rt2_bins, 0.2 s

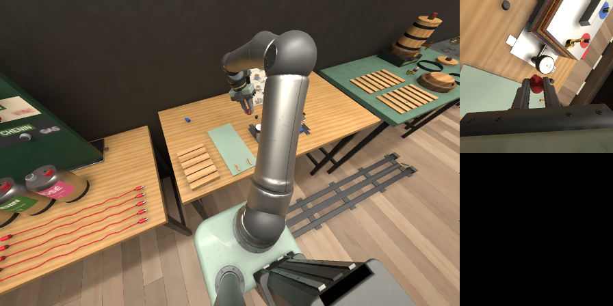R 501 -209 167, -34 -28 -90, -69 -57 45, 21. Base. Camera -3 121 677, 51 -23 -83, -41 -91 0

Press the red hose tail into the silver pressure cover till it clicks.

0 112 106 138 88 102 111 255 128 128 128
